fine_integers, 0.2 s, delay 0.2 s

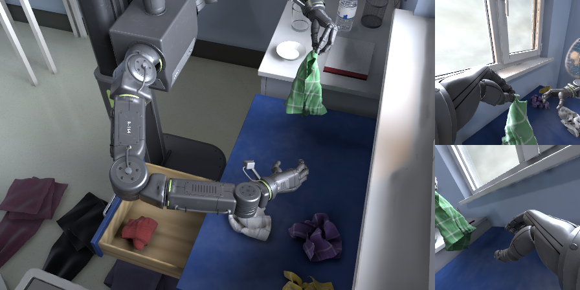R 537 -251 260, -9 90 -42, 97 18 17, 48, tips 13 9 105, 17 70 106, 3 70 105, -11 70 102, -23 72 92. L 539 8 460, 0 -71 -70, -88 34 -34, 0, tips 12 -34 105, 18 -42 105, 2 -41 106, -11 -38 102, -24 -39 92. Base. Camera 606 -992 1217, -23 60 -77, 95 32 -3
53670,-25128,26010,-12950,-17381,-10196,4803,1253,903,10457,1747,6956,10571,334,6978,10512,-1063,7050,10232,-2323,7199,9160,53899,828,45998,13088,-22218,9296,0,1154,-3408,10507,1818,-4194,10542,227,-4148,10551,-1075,-3776,10235,-2350,-3947,9192,0,0,0

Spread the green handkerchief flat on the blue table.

53668,-25142,26006,-12949,-17380,-10194,4774,1270,913,10460,1750,6937,10571,331,6972,10516,-1066,7031,10231,-2298,7155,9174,53080,409,45943,9655,-23901,8513,0,1524,-5853,9450,1612,-2843,9966,369,-3470,10181,-1075,-3770,10236,-2337,-3989,9191,-16,-8,-2
